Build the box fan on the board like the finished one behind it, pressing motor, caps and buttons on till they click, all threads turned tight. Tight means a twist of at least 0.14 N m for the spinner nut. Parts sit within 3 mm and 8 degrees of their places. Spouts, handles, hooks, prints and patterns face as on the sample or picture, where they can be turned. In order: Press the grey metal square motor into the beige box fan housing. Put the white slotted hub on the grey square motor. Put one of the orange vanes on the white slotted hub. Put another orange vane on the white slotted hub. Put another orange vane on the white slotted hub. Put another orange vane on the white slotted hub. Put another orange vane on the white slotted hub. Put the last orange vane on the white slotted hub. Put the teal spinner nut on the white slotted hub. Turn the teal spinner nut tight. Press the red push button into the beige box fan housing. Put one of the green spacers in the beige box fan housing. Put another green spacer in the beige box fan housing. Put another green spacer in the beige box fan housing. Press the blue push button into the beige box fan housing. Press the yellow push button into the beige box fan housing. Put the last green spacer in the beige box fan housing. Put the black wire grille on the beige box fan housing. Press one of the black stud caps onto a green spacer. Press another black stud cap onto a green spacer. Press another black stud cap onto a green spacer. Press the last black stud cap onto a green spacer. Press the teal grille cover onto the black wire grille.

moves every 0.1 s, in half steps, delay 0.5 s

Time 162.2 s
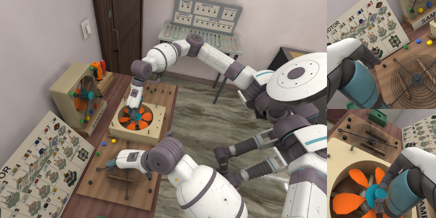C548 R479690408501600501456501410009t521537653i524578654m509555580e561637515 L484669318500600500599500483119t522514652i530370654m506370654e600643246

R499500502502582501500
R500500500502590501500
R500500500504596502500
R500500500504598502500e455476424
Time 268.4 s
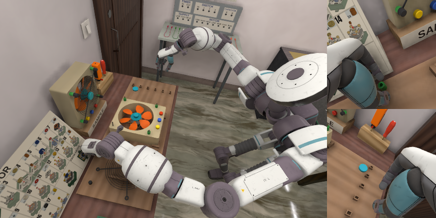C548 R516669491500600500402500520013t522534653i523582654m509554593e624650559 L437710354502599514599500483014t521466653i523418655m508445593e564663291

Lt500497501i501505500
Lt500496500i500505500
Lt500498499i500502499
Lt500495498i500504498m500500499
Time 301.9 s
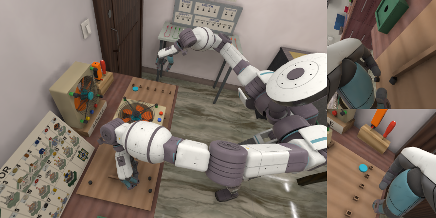C548 R516669491500600500402500520013t522534653i523582654m509554593e624650559 L489705325551586507487500599016t524467633i526416635m508446593e561626312

hold
L498508499
L497518496
L496524498
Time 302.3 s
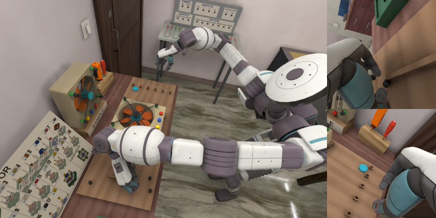C548 R516669490500600500402500520013t522534653i523582654m509554593e624650559 L488709324553584513476500597016t524467633i526416635m508446593e559629318

L498520499
L500512500
hold
Lt500499500i500501500
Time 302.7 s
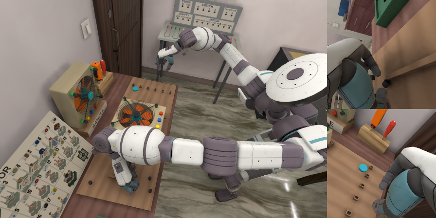C548 R516669491500600500402500520013t522534653i523582654m509554593e624650559 L488710324553584513476500597016t524467633i526416635m508446593e559630319

Lt500495500i500504500
hold
Li500504500
Li500504500
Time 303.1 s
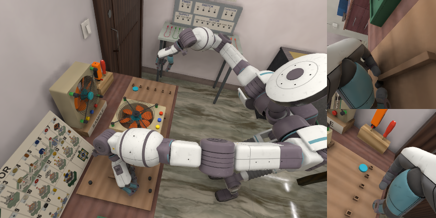C548 R516669491500600500402500520013t522534653i523582654m509554593e624650559 L488714324553584513476500597016t524467633i526416635m508446593e558633319

Lt500499500i500504500
Lt500499500i500504500
Lt500498500i500504500
Lt500497500i500504500
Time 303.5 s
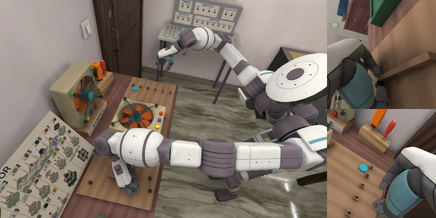C548 R516669491500600500402500520013t522534653i523582654m509554593e624650559 L488714324553584513476501597010t524463633i526419635m508446593e558633319

Lt500496500i500504501
Lt500496500i500504501
Lt500501500i500500501
Lt500499499i500501499m500500499
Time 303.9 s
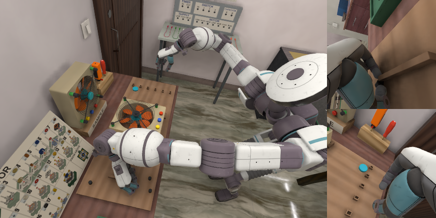C548 R516669491500600500402500520013t522534653i523582654m509554593e624650559 L488714324553584513476501597006t524461633i526423635m508446593e558633319

Lt501497498i501503498m500500496
Lt501495497i501505497
Lt501496498i501504498m500500496
Lt501495498i501505498m500500496
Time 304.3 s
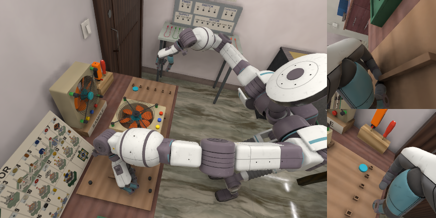C548 R516669491500600500402500520013t522534653i523582654m509554593e624650559 L488714324553584513476501597002t524459634i527427636m508446593e558633319

Lm500500496
Lm500500496
Lm500500496
Lm500500496
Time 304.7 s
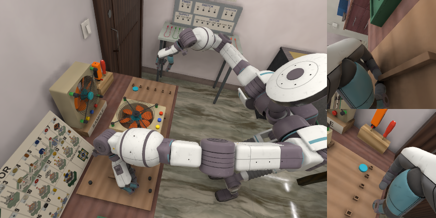C548 R516669491500600500402500520013t522534653i523582654m509554593e624650559 L488714324553584513476501597001t524458632i527427634m509446589e558633319

hold
Lm500499497
L500500500
L500492500
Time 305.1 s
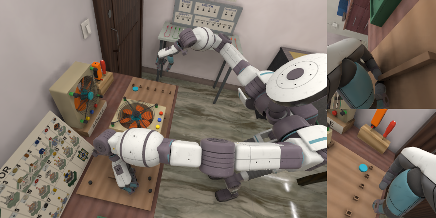C548 R516669491500600500402500520013t522534653i523582654m509554593e624650559 L488714324553584513476500597001t524458632i527427634m509446584e558633319

L500482500501500503500t500497499i500504499m500499499
L501474503498502508500t500498500i500502500
L505470507497504514500t500499500m500500502e512460472
L510474516495506524500m500501503e523448453
L514482521493508532500m500501503e529446441
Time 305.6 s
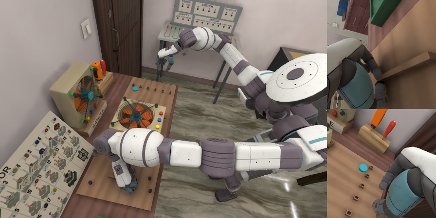C548 R516669491500600500402500520013t522534653i523582654m509554593e624650559 L488714324553584513476500597002t524458632i527427635m509445580e558633319

L517486524494510535500t500497499i500503498e531454437
L516490526496512536500t501497499m500500499e530464439
L514492525496512536500t501496498i501504498e529474443
L515496523496510534500m500499498
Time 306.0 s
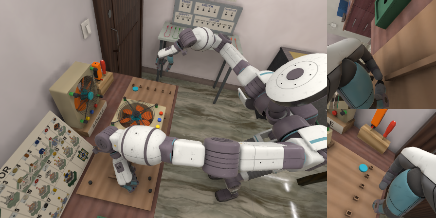C548 R516669491500600500402500520013t522534653i523582654m509554593e624650559 L488709324549587511477500597002t524458633i527427635m509444579e560627315

L516496521498510535500t501495498i501504498m500499498
L518498522498510535500
L516498521498510535500i501505498e524486461
L516500521500510536500m500500499e520502456
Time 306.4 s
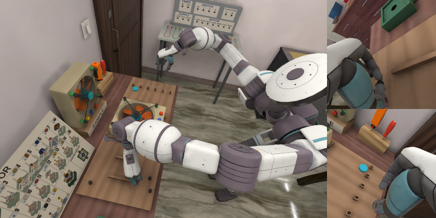C548 R516669491500600500402500520013t522534653i523582654m509554593e624650559 L490707329526596503484501599002t524458633i527428635m509445582e567617303

L515502519500510536500e517514453
L515502519500510536500e513528451
L515504519502510537500e511532456
L515506519502510537500e511522465
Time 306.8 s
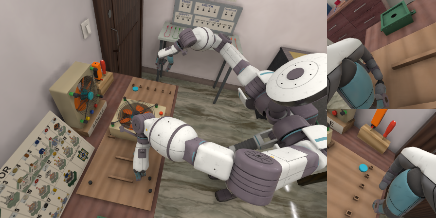C548 R516669491500600500402500520013t522534653i523582654m509554593e624650559 L492706333500600499492501600002t524458633i527428635m509444579e572610294

L516506521503510535500i500504498e509516473
L516508521503510535500i500505498e504562457
L514508521504510533500i500504498e499622439
L511510514505508531500e503652435
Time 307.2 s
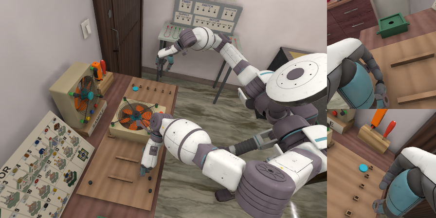C548 R516669491500600500402500520013t522534653i523582654m509554593e624650559 L495706338474596499500501600002t524458633i527428635m509444579e576613285

L510510512504508533500e509650446
L513514515505510536500i501505498e515642461
L513518515505508534500t501494498e518628473
L511524510505506530500e519606480
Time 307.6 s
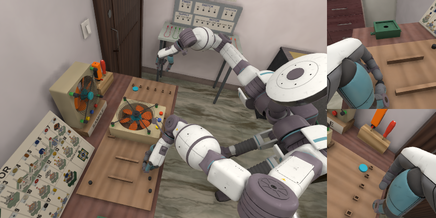C548 R516669491500600500402500520013t522534653i523582654m509554593e624650559 L497706343449586503507501600002t524458633i527428635m509444579e577621277

L506524505504504520500e514574489
hold
L498504499
Lt500497499i500504498
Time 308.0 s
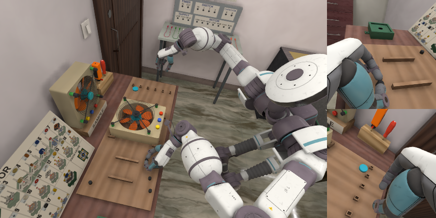C548 R516669490500600500402500520013t522534653i523582654m509554593e624650559 L499708347431572510515500599002t524458633i527428635m509444579e579651266

Lt500498499i500502499m500501502
Lm500501503
Lm500501504
hold
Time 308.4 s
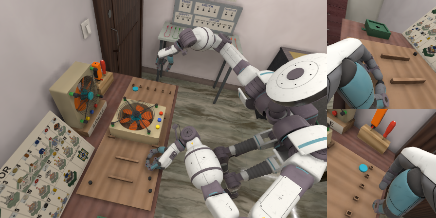C548 R516669490500600500402500520013t522534653i523582654m509554593e624650559 L500711348422561514518500598002t524458633i527428635m509444579e582666263

L501502498
hold
L500500500
hold
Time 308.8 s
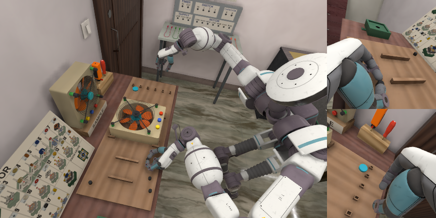C548 R516669491500600500402500520013t522534653i523582654m509554593e624650559 L500712348422561514518500598002t524458633i527428635m509445580e582667263

hold
L500504500e501508498
L500506500e504522497
L498508499e506528496
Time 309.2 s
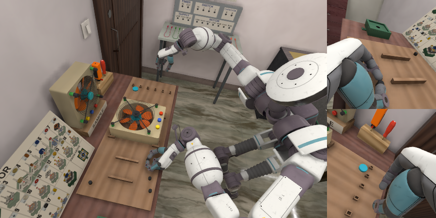C548 R516669491500600500402500520013t522534653i523582654m509554593e624650559 L500712348422561514518500598002t524458633i527428635m509445583e582667263

L498506499e505524498
L500508500e505526498
L502508501e505526498
L500508500e507528499
L500506500e507526499
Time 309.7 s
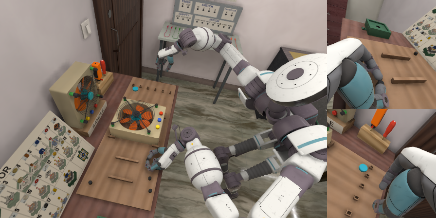C548 R516669491500600500402500520013t522534653i523582654m509554593e624650559 L500713348422561514518500598002t524458633i527428635m509445583e582669263

L500504500e504516500
hold
hold
hold
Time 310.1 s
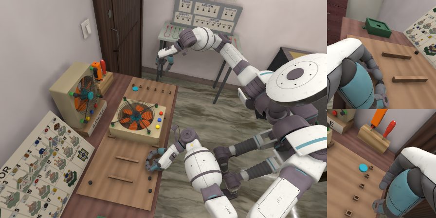C548 R516669491500600500402500520013t522534653i523582654m509554593e624650559 L500714348422561514518500598002t524458633i527428635m509445583e584674263

hold
hold
hold
L500498500
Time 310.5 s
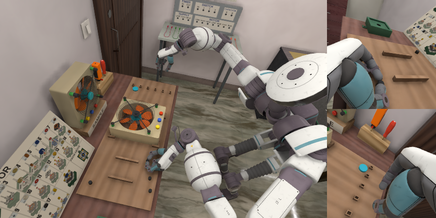C548 R516669491500600500402500520013t522534653i523582654m509554593e624650559 L500715348422561514518500598002t524458633i527428635m509445583e584678263

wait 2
Lm500500501
Lt500499500i500501500
Lt500501500i500499500m500500499
Lm500500499
Lt500501500
Lt500501500i500499500
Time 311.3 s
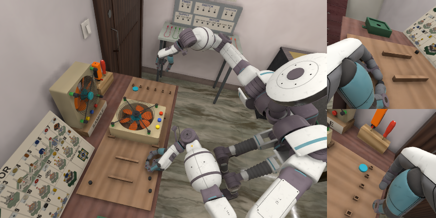C548 R516669491500600500402500520013t522534653i523582654m509554593e624650559 L500715348422561514518500598002t524458633i527428635m509445583e584678263

Lt500502500i500498500
Lt500505500i499494500m500500501
Lt500506500i499492500m500501505
Lm500500507
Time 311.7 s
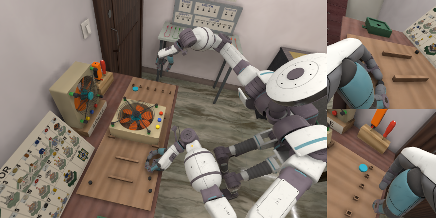C548 R516669491500600500402500520013t522534653i523582654m509554593e624650559 L500715348422561514518500598003t524460634i527426636m509445582e584678263

Lt500502500m500500507
Lm500500505
Lm500500503
Lm500500502
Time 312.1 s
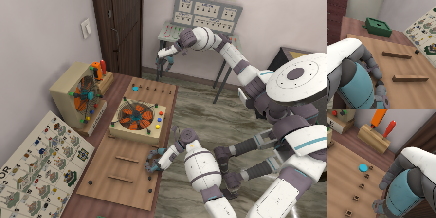C548 R516669491500600500402500520013t522534653i523582654m509554593e624650559 L500715348422561514518500598008t524463633i526423635m509445583e584678263

hold
hold
L500486500e503512499
L500472500500502500500e506518496
L499472497497514492500e516502481
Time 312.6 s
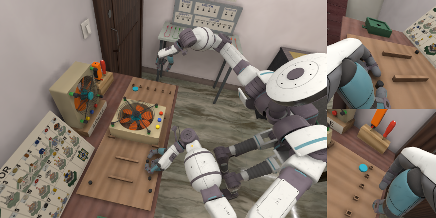C548 R516669491500600500402500520013t522534653i523582654m509554593e624650559 L500715348422561514518500598014t524466633i526418636m509446592e584678263

L497480496496526485500e525480468
L498484495494532481500e529466461
L499486497494532481500e528462462
L499488497492534480500e527462464
L496488498491534482500e525464468
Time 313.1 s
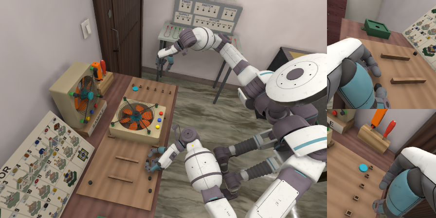C548 R516669491500600500402500520013t522534653i523582654m509554593e624650559 L500711348423562515520500598014t524466633i526418636m509446593e585680263

L497490496489534481500
L497488496488532483500
L498488499487532485500
L498490499486534484500
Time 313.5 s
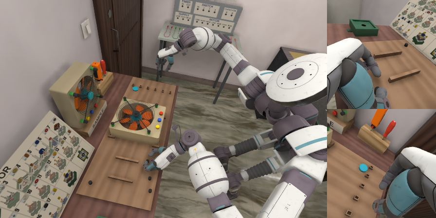C548 R516669490500600500402500520013t522534653i523582654m509554593e624650559 L500708348437573528541501591014t524466633i526418636m509446593e590674255

L496490498486534484500e510466489
L496490500485532486500e506466492
L497490501484532487500e505470494
L499490502484532487500e501472498
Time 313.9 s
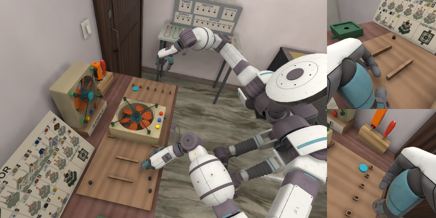C548 R516669491500600500402500520013t522534653i523582654m509554593e624650559 L500707348455582534562501579014t524466633i526418636m509446593e595667250

L497490501483532489500e501474498
L497492501483532489500
L497490501482532491500
L499490502479532492500
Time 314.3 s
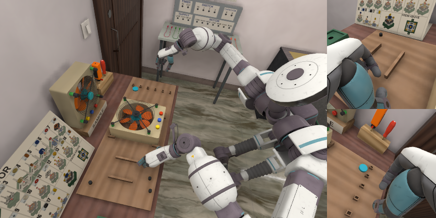C548 R516669491500600500402500520013t522534653i523582654m509554593e624650559 L500705348473590533579501561014t524466633i526418636m509446593e597660248

L501488503479532494500
L500488504482530496500
L501494503490520497500e499482502
hold
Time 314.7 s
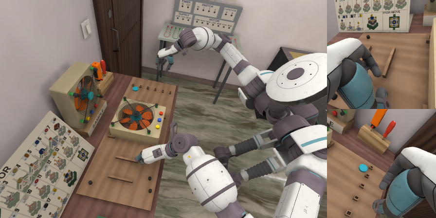C548 R516669491500600500402500520013t522534653i523582654m509554593e624650559 L500703348488596526592500540014t524466633i526418636m509446593e596655248

hold
hold
hold
Lt501503504i499495506
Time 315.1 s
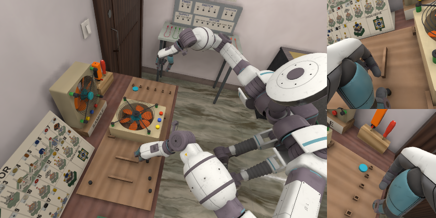C548 R516669491500600500402500520013t522534653i523582654m509554593e624650559 L501701348497599514598500518014t524466633i526418636m509446593e595651249

Lt501516515i497481516
Lt500529520i496464518
Lt501541513i498465510
Lt498532504i499474501
Lt497518499
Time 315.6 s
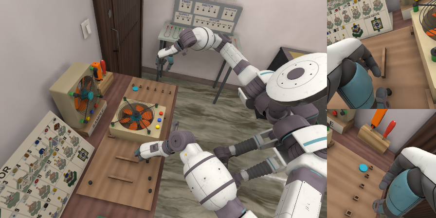C548 R516669491500600500402500520013t522534653i523582654m509554593e624650559 L501701348497599514599500517014t524466633i526418636m509446593e595649249

Lt497507499
hold
hold
hold
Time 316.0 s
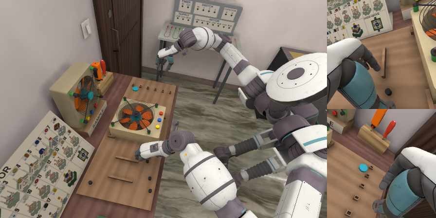C548 R516669491500600500402500520013t522534653i523582654m509554593e624650559 L501701348497599514599500517061t525495653i522382655m509446593e595649249

hold
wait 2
L500502500498506499500t500495501i500510502
L500504500498512499500t500491501i500514502
L498504499500514500500t500489501i500515501
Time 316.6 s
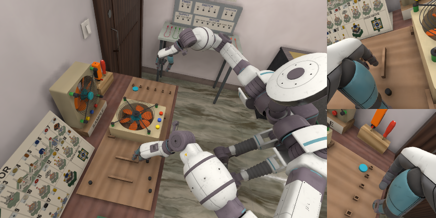C548 R516669491500600500402500520013t522534653i523582654m509554593e624650559 L501701348497599514599500517085t522514652i522371653m509446593e595649249

L498504499502514501500t500489500i500512500
L499502502500514500500t500492500i500511500
L500502500500514500500t500494500i500511500
L499502502500514500500t500493500i500511500
L500504500500512500500t500491500i500511500
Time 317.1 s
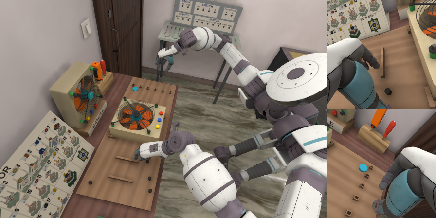C548 R516669491500600500402500520013t522534653i523582654m509554593e624650559 L501701348499599513599500512073t522508653i522382655m509446593e595649249

L500502500502514501500t499490500i500510500
L499504497502514501500t500489500i501511500
L498504499500514500500t500489500i501511500
L500504500500514500500t500489500i500506500
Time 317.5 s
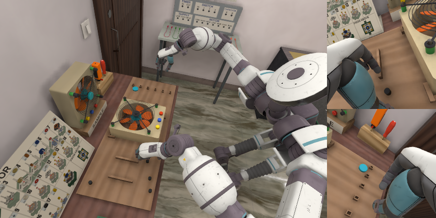C548 R516669491500600500402500520013t522534653i523582654m509554593e624650559 L501702348500599514600500501055t522497653i522397654m509446593e597651248

L499502502500514500500t500490500i500504500
L500504500500514500500t500490500i500503500
L500504500500514500500t500494500i500500501
L500504500500512500500t500498499i500504499m500500499e504496496
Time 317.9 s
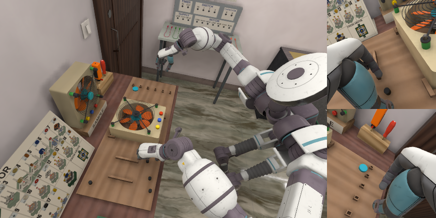C548 R516669491500600500402500520013t522534653i523582654m509554593e624650559 L500703348501599514600500491036t521484653i522410654m509446593e598652246

L498504499500512500500t500500499i500501500m500500501
L498504499501514498500t500497500i500502500m500500501
L500504500501514498500m500500501
L500504500500514500500
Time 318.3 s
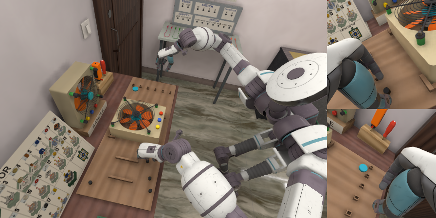C548 R516669491500600500402500520013t522534653i523582654m509554593e624650559 L500703348502599513598500480021t521472653i523416655m509446593e599653246

L500506500t500499500i500502500
L500508500t500498500i500500499
L500510500i500499500
L500508500i500499500
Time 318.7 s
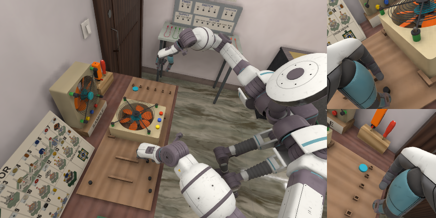C548 R516669491500600500402500520013t522534653i523582654m509554593e624650559 L500704348504599513596500471018t522470653i523417655m509446593e599653246

hold
L500502500
hold
hold
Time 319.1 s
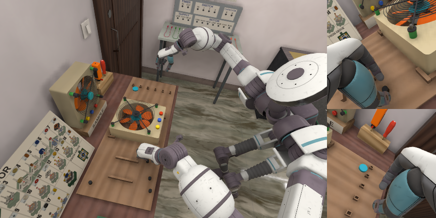C548 R516669491500600500402500520013t522534653i523582654m509554593e624650559 L500706348505599513594500466015t522467653i523419654m509446593e599654245

L498508499
L498516499
L498520499
L500518500
L500512500
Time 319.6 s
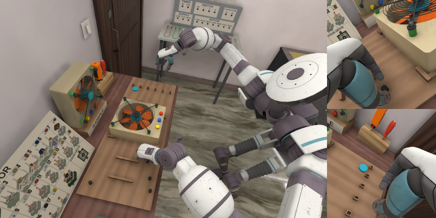C548 R516669491500600500402500520013t522534653i523582654m509554593e624650559 L500707348505599513594500466014t522466653i523418655m509446593e599654245

L500504500500502500500
hold
Lt500499500i500502500
Lt499496500i500505500
